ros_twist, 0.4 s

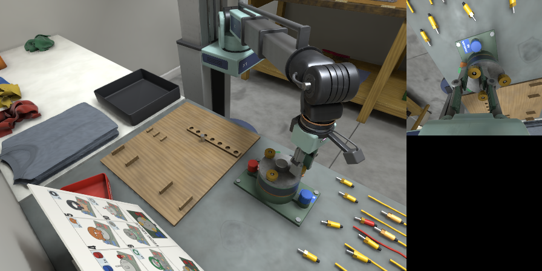R 662 -560 121, 0 0 -100, -24 -97 0, 27. Camera 762 -977 581, -53 51 -68, 73 68 -6

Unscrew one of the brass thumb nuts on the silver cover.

twist: {linear: {x: 0.000, y: 0.000, z: 0.000}, angular: {x: 0.00, y: 0.00, z: 2.08}}
gripper: {position: 0.018}
